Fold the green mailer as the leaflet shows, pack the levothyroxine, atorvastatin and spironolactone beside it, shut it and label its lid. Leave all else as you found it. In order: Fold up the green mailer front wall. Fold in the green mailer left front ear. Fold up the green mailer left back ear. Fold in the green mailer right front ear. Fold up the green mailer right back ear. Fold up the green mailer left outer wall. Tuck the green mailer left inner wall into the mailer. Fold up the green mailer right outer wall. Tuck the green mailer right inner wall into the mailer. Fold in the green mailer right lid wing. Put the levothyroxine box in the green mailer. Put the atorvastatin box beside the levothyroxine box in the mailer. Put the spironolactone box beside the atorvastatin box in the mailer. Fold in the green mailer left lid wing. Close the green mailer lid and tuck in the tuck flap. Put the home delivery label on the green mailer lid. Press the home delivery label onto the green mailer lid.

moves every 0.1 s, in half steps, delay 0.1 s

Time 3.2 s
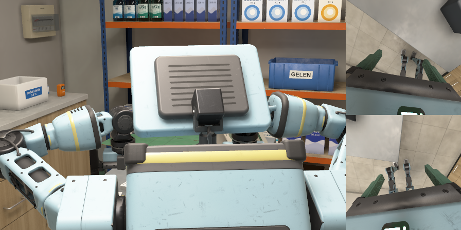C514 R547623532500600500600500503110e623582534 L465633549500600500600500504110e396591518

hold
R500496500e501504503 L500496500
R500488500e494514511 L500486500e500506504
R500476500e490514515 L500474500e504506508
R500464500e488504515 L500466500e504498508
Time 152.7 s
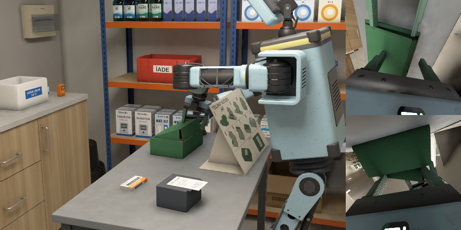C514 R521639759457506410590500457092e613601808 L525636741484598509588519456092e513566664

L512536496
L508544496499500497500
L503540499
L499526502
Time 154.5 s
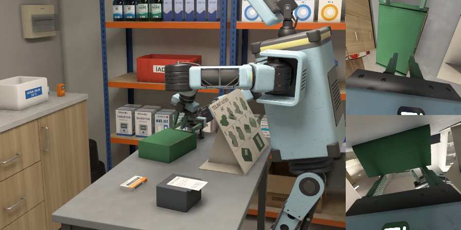C514 R512640744446507416584500445093e611605805 L506627710474593527579537450030e506561620

R501506498 L462502385519510518500e554512345
R504490501 L474508381517510517500e572516348
R522476517 L478508381517510517500
R537466531506498500460 L482508378517510517500
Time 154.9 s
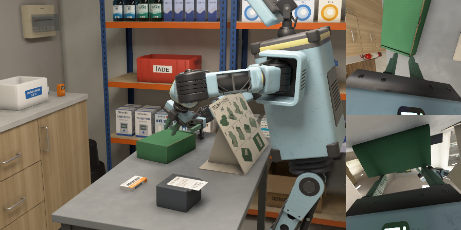C514 R513638743445508417583500445093e613603808 L497627682464582545567556451030e523564578

R525474518530482505460 L497510382519510518500
R501480498556466510460 L515510386519510518500
R487482489568460513460e427388507 L535510389518512515500
R488484491568460513469 L552510396518512515500
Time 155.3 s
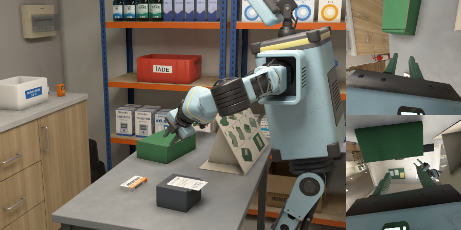C514 R516632746455525414589515457062e611591812 L497628659459571557556569454030e545565559

R493488495554468510500 L548506422514508514500
R497494497538478506500 L536504445509506510500e574476479
R495496496530482505500 L527504457508504507500
R493494495530482505500 L525504456509504505500
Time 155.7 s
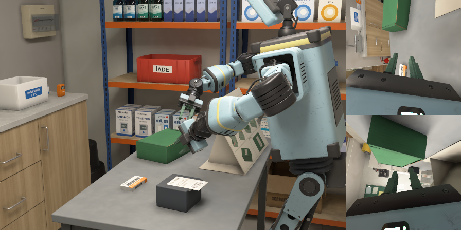C514 R515629745471557423594534490031e599572811 L508629641456560567545579459030e570560548

R493492495532480506500 L528504453508506507500
R494492493534480506500 L529504451507506509500e503434510
R496492494534480506500 L530504449509506510500
R496492494535480504500 L532504450510506508500
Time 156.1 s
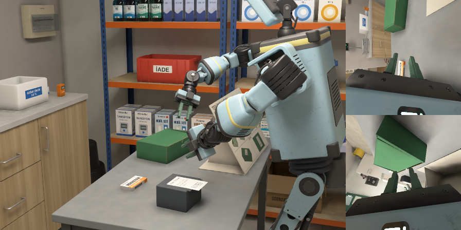C514 R513627744479573435592538513031e592561807 L514629631455553572539584463030e575547549

R492488493544474508500e462430454 L527502433511506511500
R491486490558466511500 L520502405516508514500
R490482488566460512500 L516500384520510516500
R489484489568458513500 L513500379520512516500
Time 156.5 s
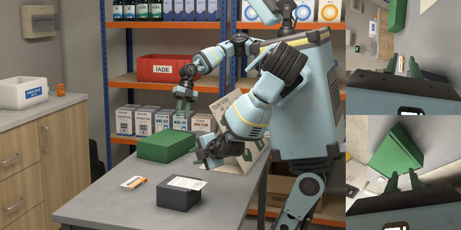C514 R511624742484590460583534544031e584546797 L520630615455541579529591469030e576539550

R488482491570460513500 L510498382519512518500
R488480491570458513500e469426388 L510498382519512518500
R492484493554468510500e480450411 L509498384519510518500
R495492496526486505500e491480456 L509500386519510518500
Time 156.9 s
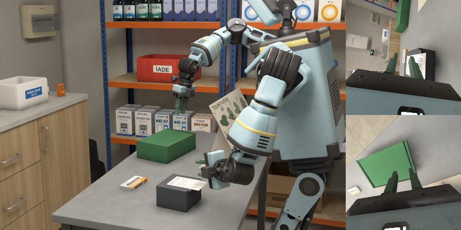C514 R508619740479597510558504581031e575527771 L523629584459522588513597482030e570547550

L506500408516508514500
L499496457510504508500
hold
hold
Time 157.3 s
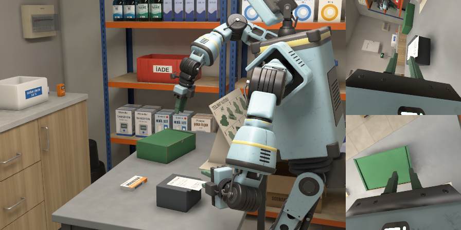C514 R508618740477596516556500583031e575526770 L525629568462511592505599490030e564555550

hold
hold
R500502500
hold
hold
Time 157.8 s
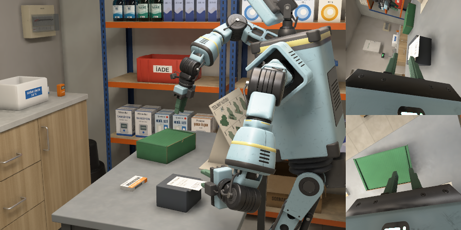C514 R508618740477596515556500583031e575526770 L524629569462510592505599491030e564555550

L504540508
L504576518500498500500e441560521
L493566531e450548520
L486538542e477520511
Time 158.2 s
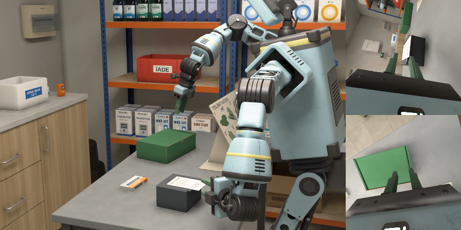C514 R508619739477596515556500583031e575526770 L525639572461510592505599491030e558562552

L483514545e492498504
L485508539
L490502522
hold
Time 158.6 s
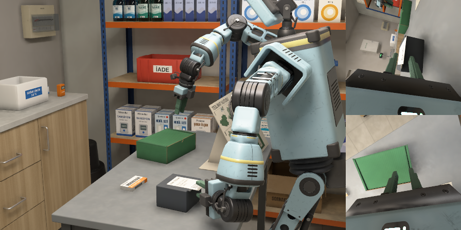C514 R508618740477596515556500583031e575527770 L521642580461510592504600491030e555564554

hold
L500500500500500500470
hold
L500500500
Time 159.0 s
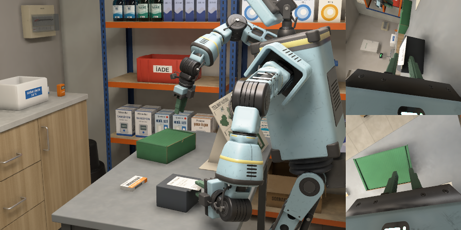C514 R508618740477596515556500583031e575526770 L521642580461510592504600491021e555564554

hold
hold
L501504498498500499500
hold
hold
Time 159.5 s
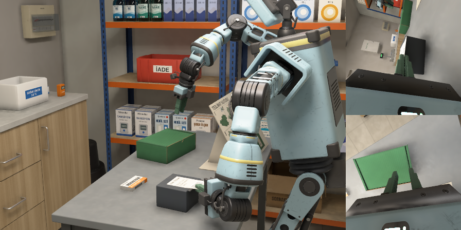C514 R508618740477596515556500583031e575526770 L521642581461509592504600492000e555564554

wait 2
L503492497
L508478496
L508452495
L498430499
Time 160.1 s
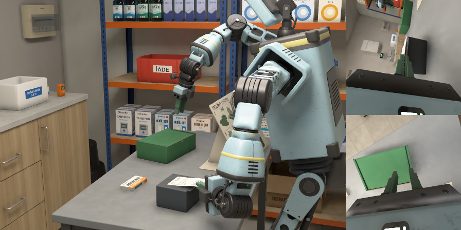C514 R508618739477596515556500583031e575526770 L522638580461510592504599491000e556561553

L472418517498500499500
L449420541498502499500
L456450578498504499500
L476484609498504499500
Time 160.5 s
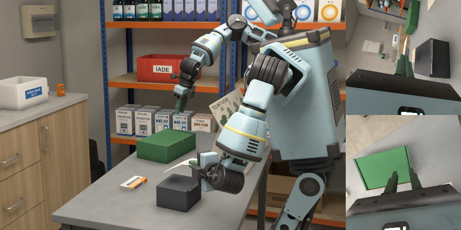C514 R508618740477596515556500583031e575526770 L514621590462512592505599489000e566545551

L489498620498502499500
L491502621496502499500
L491502622
L491502622498502499500
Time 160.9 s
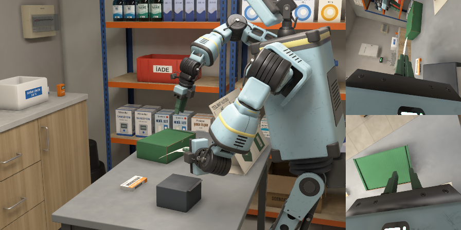C514 R508618740477596515556500583031e575526770 L511621613464514592505599487000e566544551

L491502622499504497500
R495502496 L491502622497504497500
R466510483500498500500 L491502622496502499500
R433520467 L491502621496502499500
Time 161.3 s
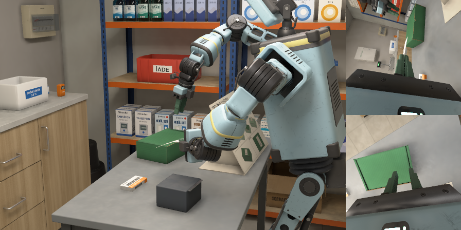C514 R505619738477596515556500583031e573529768 L509621644466516593506599485000e558554552

R417524458e455584455 L489504622
R423522461500498500500e462592460 L487502619498502499500
R453514478e478558473 L491502614498504499500
Re493520491 L494502607496504499500
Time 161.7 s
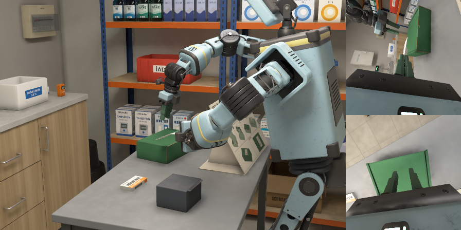C514 R490624730478596515555499584031e565545759 L506622670468517593506598484000e545569559

L494500596
L493498593498502499500e444546554
L491502593e436534564
L490500601498502499500e428524580
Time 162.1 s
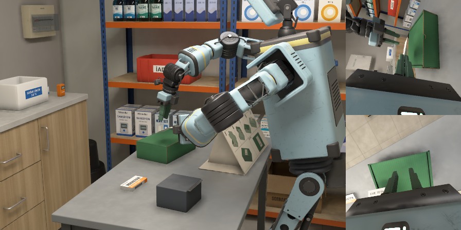C514 R490623731477596515555500584031e566545760 L505621689470519593506598482000e536577567

L488504611e424518595
L488520607498500499500e432518603
L489536592e447520597
L491530552e471514560
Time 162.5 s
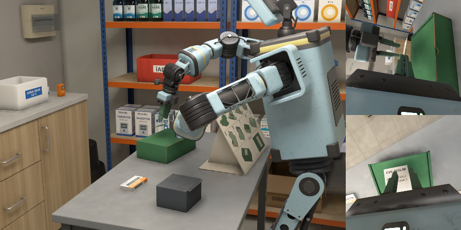C514 R490624731477596515555500584031e565545760 L502626715471520594506598481000e518583592

L496510516
hold
hold
L500502500
